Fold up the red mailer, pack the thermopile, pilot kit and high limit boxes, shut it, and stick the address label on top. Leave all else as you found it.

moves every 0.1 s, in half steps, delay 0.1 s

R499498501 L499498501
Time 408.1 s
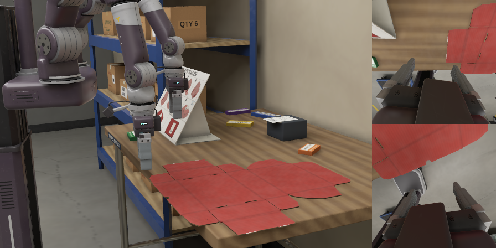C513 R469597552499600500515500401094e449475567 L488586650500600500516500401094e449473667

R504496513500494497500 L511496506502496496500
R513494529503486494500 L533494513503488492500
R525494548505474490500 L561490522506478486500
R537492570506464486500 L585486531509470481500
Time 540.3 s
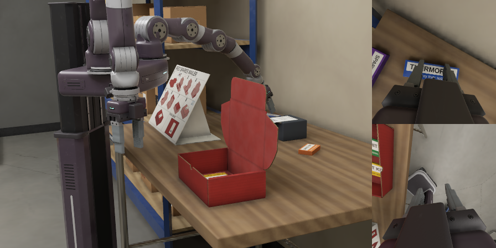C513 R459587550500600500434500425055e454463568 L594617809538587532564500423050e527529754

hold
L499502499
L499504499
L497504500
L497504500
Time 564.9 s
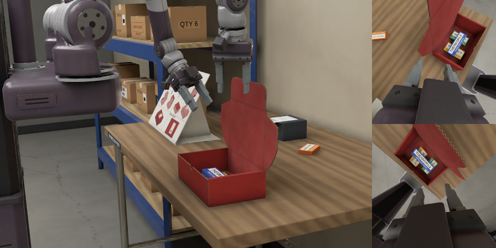C513 R530548555502599514599500487055e485444521 L514573626543579456427501431055e467465632

R551464559506442489500 L547488516460498548500
R565484562506446489497 L554490518461498544500
R559518552505458490500 L570500523472496531500
R541544536503470494500 L581510523481494518500
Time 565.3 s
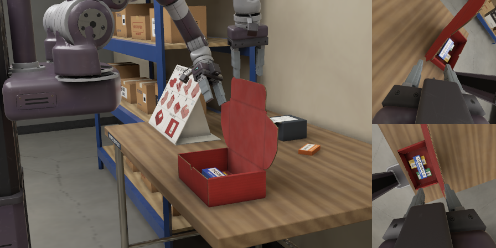C513 R541543566502598518597493523052e489448524 L524571630521575437433465435055e474476635

R518554516503486497500 L570526514488494505500
R503548503503496497460 L551540505492494500500
R496528496501500499460 L524548494
R497508494501502499478 L502546487
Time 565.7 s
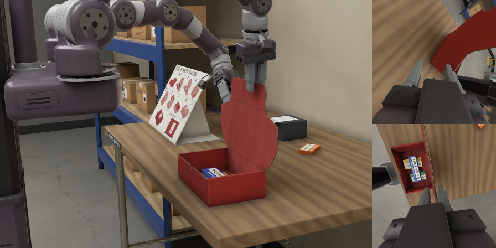C513 R545554570502598519594492533012e496456529 L538580633519571432437455436055e480503637

L496528490
hold
L500498497
hold
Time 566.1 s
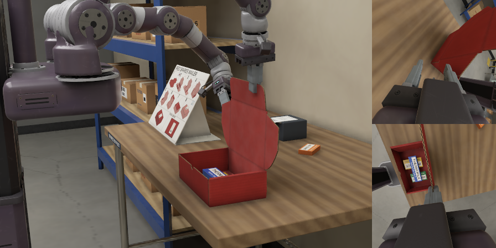C513 R545554570502598519594492532001e496456529 L538584632520570432437456436055e480506636

hold
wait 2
L499496496
hold
hold
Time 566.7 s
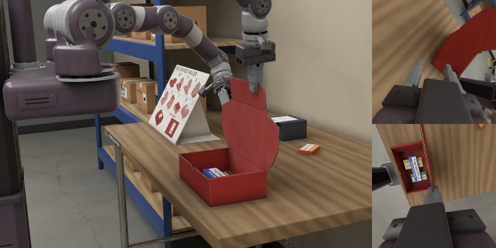C513 R545554570502598519594492532001e496457529 L538583632520570432437456436055e480506636

hold
L486498491
L474496486
L467494484
L465494486
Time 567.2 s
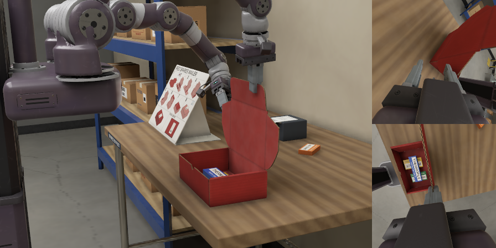C513 R545554570502598519594492532001e496457529 L535583631521570432437456435055e479499637

L465496483499502499500
L467496479497504497500
L473496471496508493500
L478496464493512487500
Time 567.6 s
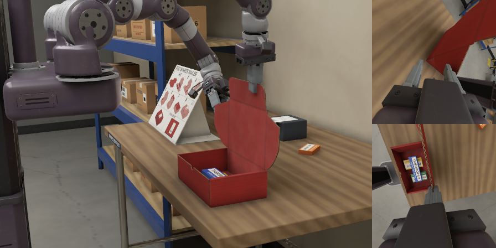C513 R545554570501598519594492534002e496457529 L528583627521569431436457437055e478493637

L491494457494520476500
L499492452497528464500
L508488449499532457500
L512488448498532456500
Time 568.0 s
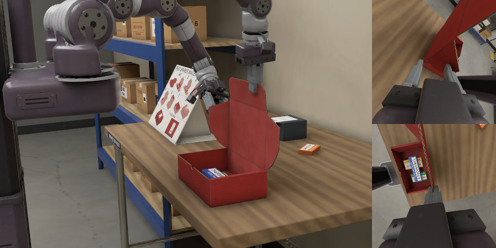C513 R545554570502598519594492533002e497457529 L526582620523564426421468448055e479492636

L513488452500528459500
L512490459501522466500
L509494465498512480500
L506496471493502493492
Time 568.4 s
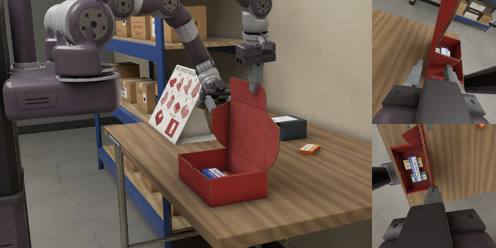C513 R545554569502598519594492533002e496457529 L529580610524557421406493466055e481492632

L508498476494500497500
L511498482496502498483
L513498488497504500500
R497500500 L513498491500504500485
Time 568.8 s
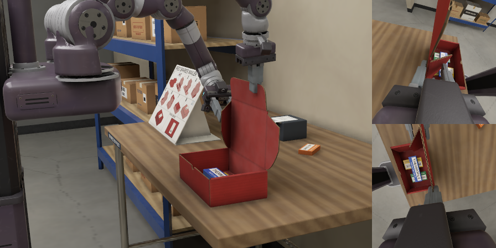C513 R545554569502598519594491532001e496457529 L531580605524553419405496469039e482494630

L512500495500504500500
L507500496500504500490
L504500499500502500486
L501498499500502500493
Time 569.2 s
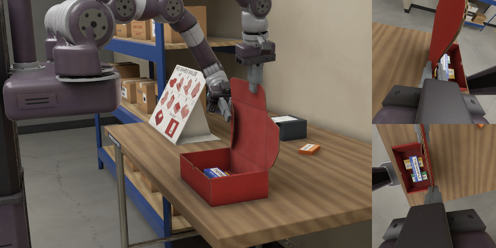C513 R545554569502598519594492532001e496456529 L534580604521553418404496473014e484497629

L499498499500500500495
hold
hold
L494498497500502500500
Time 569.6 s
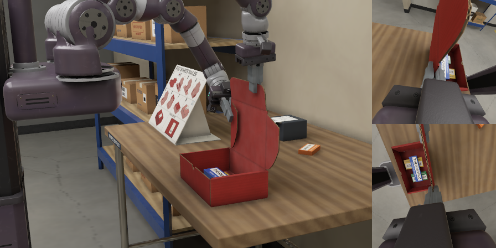C513 R545554569502598519594492532001e496456529 L534580604521553418404496473007e484497629

hold
L497498497
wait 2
R503500500500500497524
R506500497
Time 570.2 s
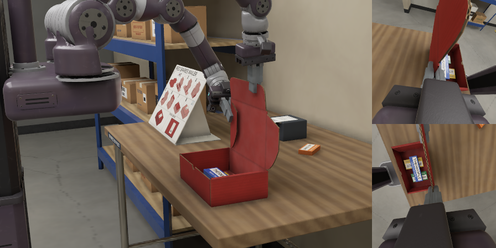C513 R545554570502598519594492532010e496457529 L534580604521553418404496473007e484497629

R506500492
R505498482
R512498459
R520498439500502500497
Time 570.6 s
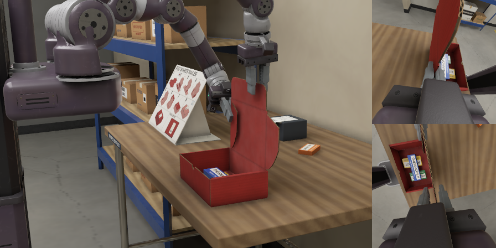C513 R547554566503598519594491532025e497456527 L534580604521553418404496473007e484497629

R527500420500504503500
R535504414498510504493
R544514433500528508500
R551524456499546514493
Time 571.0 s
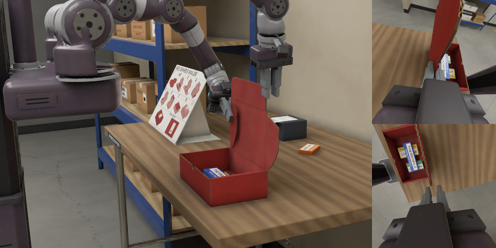C513 R554555551502598519596493526015e500456521 L534580604521553418404496473007e484497629

R555530471498554518500
R553532478498556518492
R548536481499556517500
R542542483501554516500
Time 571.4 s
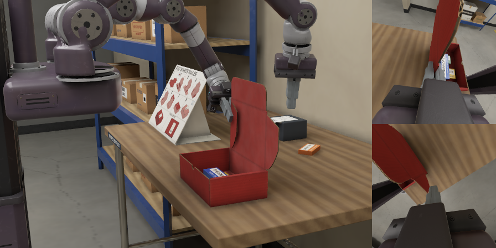C513 R565562545496598519599507487000e511467518 L534580604521553418404496473007e484497629

R522556488500542511500
R502570493498528507500
R490566498500518503500
R489550500500510500500
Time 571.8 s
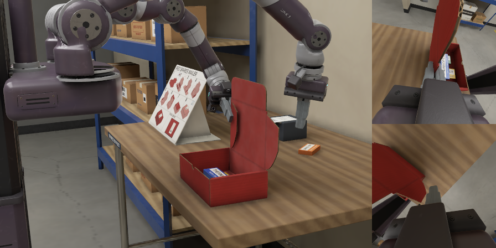C513 R569576543493598520590515459000e518481517 L534580604521553418404496473007e484497629

R490526498
R494508500499502499500
hold
R499498499500500500500
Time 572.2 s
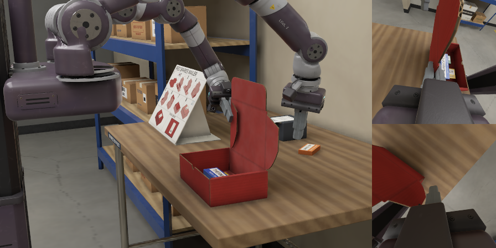C513 R568580543494598520589514457000e518482517 L534580604521553418404496473007e484497629

hold
hold
hold
hold
R475496499
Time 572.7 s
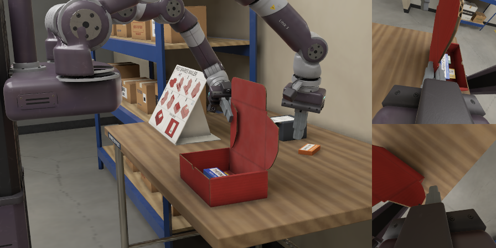C513 R568580543493598520589515457000e518483517 L534580604521553418404496473007e484497629

R452496495
R442494488
R444494483
R448496485506500503500
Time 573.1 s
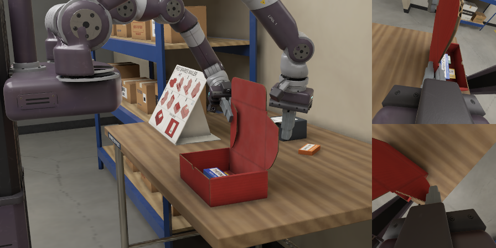C513 R558579541494598520589514457000e514474517 L534580604521553418404496473007e484497629

R452500489511500506500
R452500498517504509500
R451502509522512512500
R457502518525522518500
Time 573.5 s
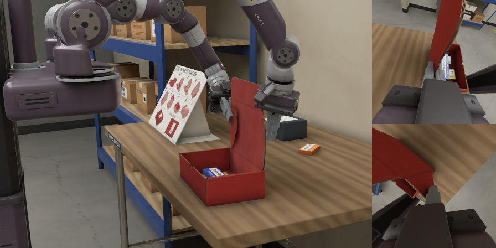C513 R548580541490594532586525456000e511472513 L534580604520553417403496474007e484497629

R461502522526530525500
R463502528526538531500
R466502534522544536500
R473500533518542538500
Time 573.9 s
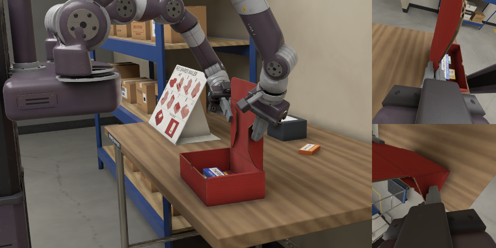C513 R541580547482584552564550442000e513475510 L534580604520553418403496474007e484497629

R480498532515536535500
R489498524509524524500
R495500513504512513500
R497500506501504504500
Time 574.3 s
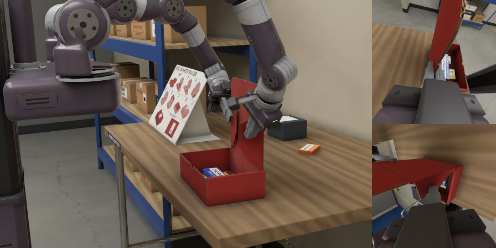C513 R539580552479576562541564435000e514478510 L534580604520553418404496474007e484497629

hold
hold
hold
R479506495500504500500 L490498495502498490500
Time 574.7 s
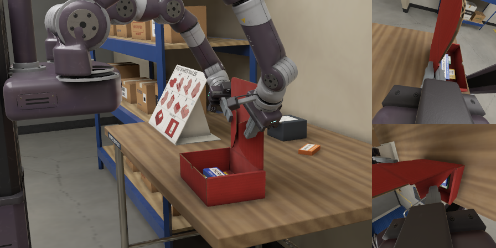C513 R539580552479576562541564435000e514478510 L534580604520553418404496474007e484497629

R459512488500508500500 L482500492505498479500
R455516487 L472502490508498471500
R459520488 L467504487510498464500
R461528487 L464510487512500454500
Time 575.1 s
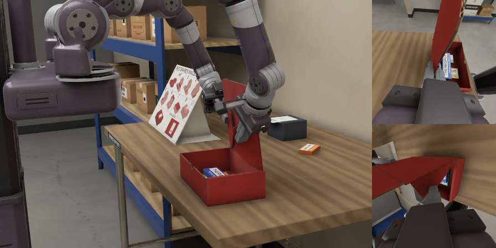C513 R531583550481575563538565434000e512478508 L529581603531553421405517474008e481491630

R458536487 L460516486515500448500
R461542487 L458522487516498447500
R465542489 L461526487515498448500
R473540492 L469526490512500454500e489538518
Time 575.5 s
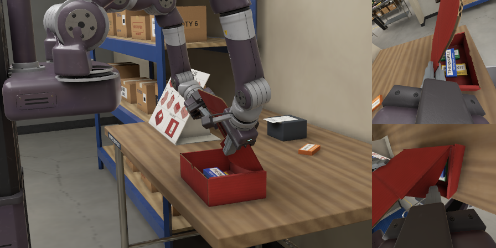C513 R523592547481575563538565434000e512483508 L520585600551546427419555479007e477492633

R483530491497500500500 L476522492509500462500e495540518
R507502472490502498500 L485516495505500473500
R527472456482504498500 L492510497502500485500
R537440466469506496500
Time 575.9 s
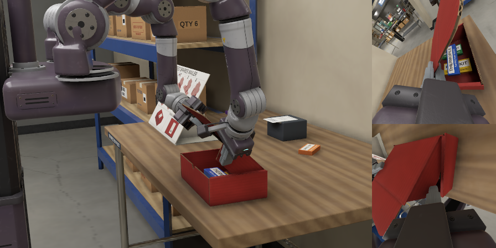C513 R523594543482578560538561431000e513485506 L517588599559540429431570482007e476497635

R537418490459510494500
R526408522458510493500
R512412549461508493500
R488432573469508493500
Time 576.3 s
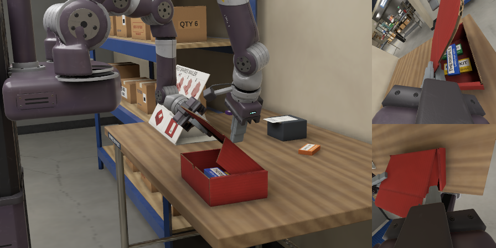C513 R529578543489592537535538414000e507466512 L517588599559539429432571483007e476498635

R466454588479506495500
R455468596486506497500
R452472596489506497500
R451474594492504497500
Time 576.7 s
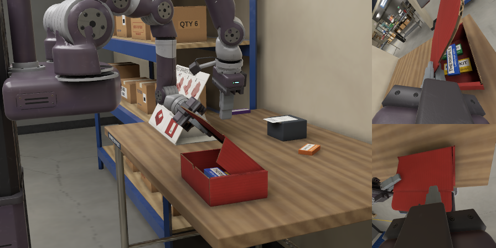C513 R522569562495598522531522408000e496455528 L517588599559539429432571483007e476498635

R448480594492504497500
R445494597493504498500
R444508592496502501500
R451514577499500501500
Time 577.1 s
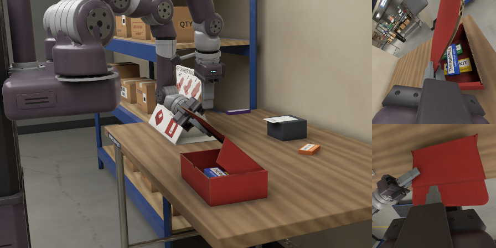C513 R511567582498599515529515405000e486454541 L517588599559539429432571483007e476498635

R458516558500500500500
R465520530
R471524504
R479528492
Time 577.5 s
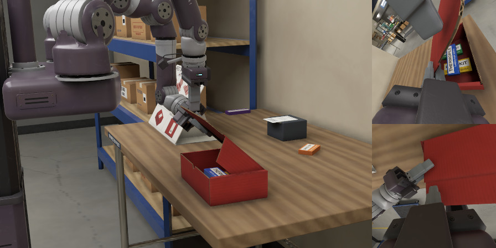C513 R503572592498599514529514405000e481459550 L516589599559539429432571482007e476498635

R481530491
R474534489
R465538486 L501496499
R460544483 L500498497500498497500
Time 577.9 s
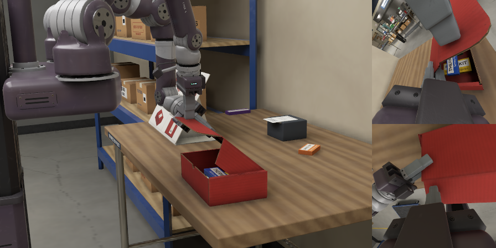C513 R498578591498599515529515405000e480461553 L516589599559538429433572483008e476499636

R464548481 L499498499503498494500
R479550486 L500498497502498493500
R495552491 L501498499500498494500
R507546496497500503500 L499502499502500493500
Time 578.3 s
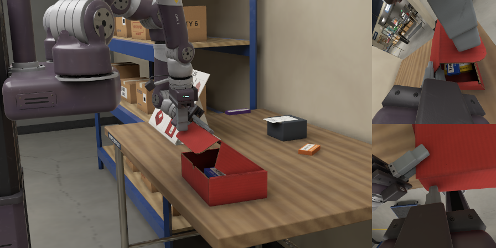C513 R495587590499599515529515405000e480467556 L515590598562536430438577484008e475502636

R511542498 L496502498502500490500
R513536502 L489506497503500489500
R513530502 L486510494503500486500
R508528500 L486514494504500480500
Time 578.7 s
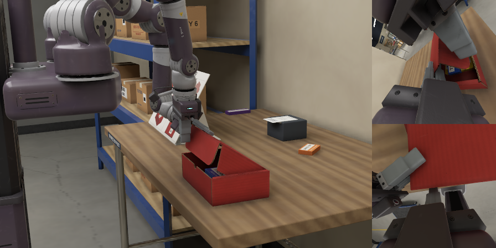C513 R496594590497599513529513405000e482473558 L515592599565533432444582487007e475504636

R506526500 L485516492505500479500
R501522499 L488514492504500480500
R497520497 L488514492504500483500
R494516497 L489514494505502482500
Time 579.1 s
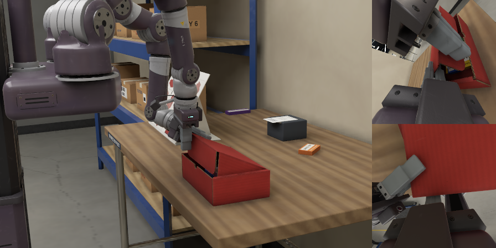C513 R497600590497599513529513405000e484479559 L513595598570526433457590490007e473511637

R493514495 L489512494504502483500
R496508496 L492508494500500489500
R499500499
hold
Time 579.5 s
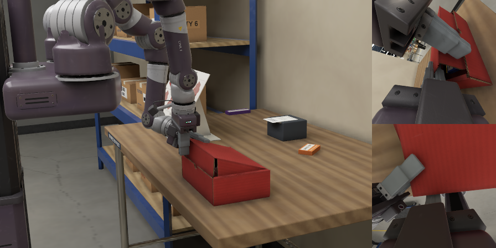C513 R495603590497599513529514405000e483481560 L512598598572521434466594493007e471517637

hold
R499478493501496499500
R499456487503494500500
R511440476501494499500
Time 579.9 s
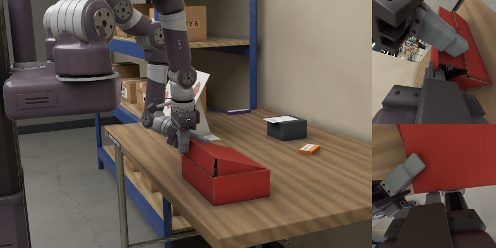C513 R495600589497599514531514406000e483480559 L512598598572521434466594493007e471517637

R528438466499494499500
R551460464494496500500 L497498497
R569490466492498500500
R566516472492500500500
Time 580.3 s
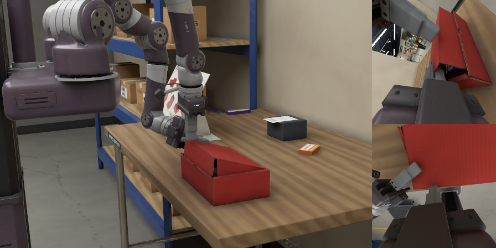C513 R503590583497599512534512407000e485470553 L512598598572521434466594493007e471517637

R553526481494502500500 L499498499499502499515
R530522489497500500500 L499500499
R510512493 L497500500
L494500511
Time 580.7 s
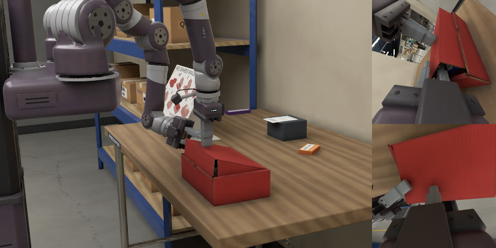C513 R512594580497600509534509406000e493475551 L512598598571521433466594492023e471518638

L491498522
L487498539
R499504499 L482496552
R497506497 L478496558
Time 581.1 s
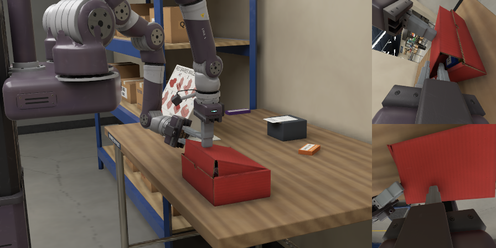C513 R512595580497600508534509406000e493476551 L509598606571520433466594492022e465518643

R496510496 L481494556
R493520495 L489482535
R493528495 L495468510
R495530494 L499450499
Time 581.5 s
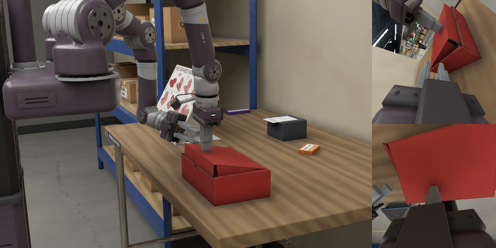C513 R511599579497600509534509406000e493479552 L506595614571520433466594492022e461515648

R496532496 L500436497
R496530496 L500438497
R497522497 L499450496
R497512497 L497470497
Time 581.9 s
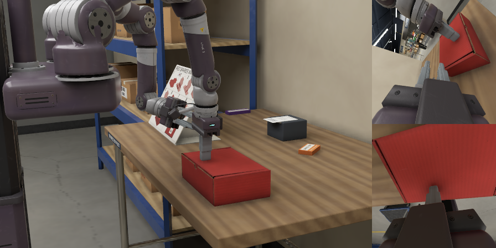C513 R510605579497600509534509406000e494483553 L506584614572521433466594493022e461505648

L499488499
R499490499
R499478499
R499458499
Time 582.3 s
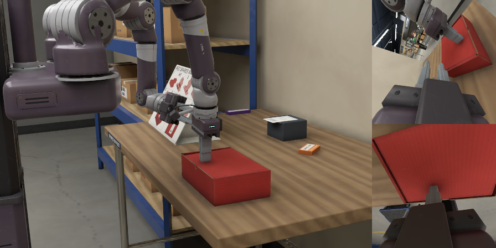C513 R510604579497600509534509406000e494483553 L506582614571520433466594492022e461502648

R499446496
R500462497
R499486499
hold
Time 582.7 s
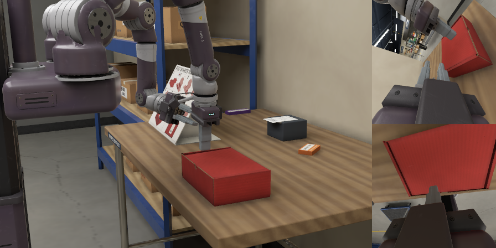C513 R510596579497600509534509406000e493476552 L506581614571520433466594492022e461502648

hold
hold
hold
R499498496
R502498496
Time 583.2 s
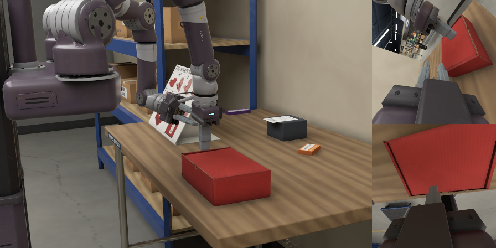C513 R510597579497600509534509406000e493476552 L506581614571520433466594492022e461502648

hold
hold
R497498497
hold
R509496489499496499500 L497498497501492501500
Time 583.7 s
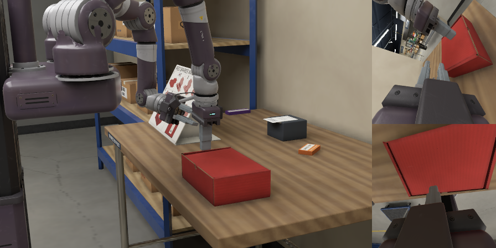C513 R511596579497600509534509406000e493476552 L506582614571520433466594492022e461502648

R528490474500486497500 L496498498504480502500
R549484455502476493510 L496496501507466505503
R568478441502468490507 L493496504510450507500
R579474433502462490500 L498496521512442508500
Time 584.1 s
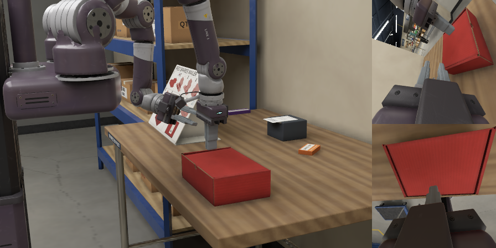C513 R518594573499600509546508412010e498474545 L506581615582524448465593489025e459499647

R582474427500458489504 L508498547514440509500
R582474427500458489507 L521498573512442510500
R587474429500458489500 L531498593511446509500
R585474430500460489503 L538498604511450506500
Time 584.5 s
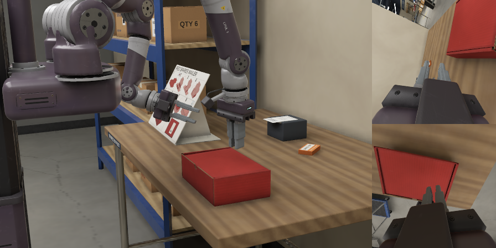C513 R536589558503599511571506430011e506471532 L508581627594533489465592482025e462495643

R584474429499460487500 L539498608511450506500
R582474430499460487503 L538496606511450506500
R581474431500460489500 L538494606511450506500
R566478442500466492500 L537494605510452507503
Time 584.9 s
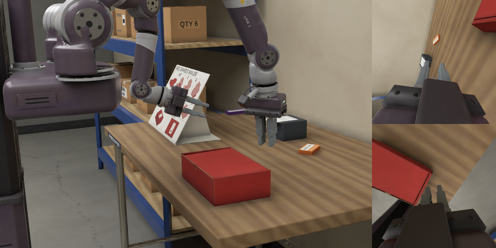C513 R554584543507599514589500454017e511471520 L516581650589537525468592477025e468491638

R550484457500476492500 L537492605510450507500
R531490474499486493500 L534492605511450506500
R510494488 L530494598510454505500
R500496497 L525494580507460505500
